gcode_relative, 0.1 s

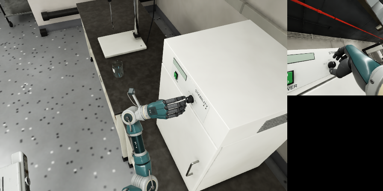R 635 -331 1575, 72 -70 1, -46 -46 76, 38, tips 14 20 124, 21 72 125, 4 73 125, -12 69 122, -28 72 109. Camera 71 -424 2266, 58 26 -77, 42 -91 0

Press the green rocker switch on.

G91 G1 X12.1 Y15.5 Z0.8 A0.0 B0.0 C0.0 S39.2
